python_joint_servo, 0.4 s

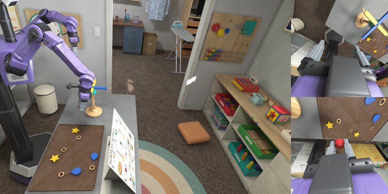R joints 149 16 -36 101 16 -67 -13, 361 -503 270, -24 1 -97, -11 -99 1, 31. L joints 131 6 76 81 97 109 -146, 421 -46 453, 0 0 -100, 0 -100 0, 94. Torso joints 816. Base. Camera 230 -1433 992, 45 70 -56, 88 -47 12
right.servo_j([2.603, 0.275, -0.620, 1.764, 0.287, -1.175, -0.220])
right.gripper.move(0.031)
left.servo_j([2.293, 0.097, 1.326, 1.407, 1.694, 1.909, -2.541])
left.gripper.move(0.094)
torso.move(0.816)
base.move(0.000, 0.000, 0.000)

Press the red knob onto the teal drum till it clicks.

right.servo_j([2.632, 0.101, -0.501, 1.755, 0.600, -1.378, 0.283])
right.gripper.move(0.000)
left.servo_j([2.306, 0.041, 1.343, 1.383, 1.698, 1.919, -2.512])
